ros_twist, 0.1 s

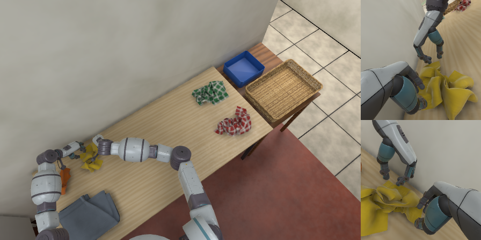R 918 28 55, 4 0 -100, 99 11 4, 28, tips 21 34 153, 31 83 156, 6 81 155. L 964 181 55, 1 -2 -100, -44 90 -2, 27, tips 20 -33 154, 31 -81 156, 5 -81 155. Base. Camera 175 -168 1500, 38 -22 -90, -56 -83 -4

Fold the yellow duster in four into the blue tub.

right_twist: {linear: {x: 0.019, y: -0.001, z: 0.006}, angular: {x: 0.00, y: 0.00, z: 0.00}}
right_gripper: {position: 0.051}
right_thumb: {thumb_x: 0.000, thumb_y: 0.000, thumb_z: 0.000}
right_index: {index_x: 0.002, index_y: -0.010, index_z: 0.000}
right_middle: {middle_x: 0.000, middle_y: 0.012, middle_z: -0.001}
left_twist: {linear: {x: 0.011, y: -0.017, z: 0.009}, angular: {x: 0.00, y: 0.00, z: 0.00}}
left_gripper: {position: 0.051}
left_thumb: {thumb_x: 0.000, thumb_y: 0.000, thumb_z: 0.000}
left_index: {index_x: -0.002, index_y: -0.016, index_z: -0.001}
left_middle: {middle_x: 0.000, middle_y: 0.000, middle_z: 0.000}
cmd_vel: {linear: {x: 0.000, y: 0.000}, angular: {z: 0.00}}
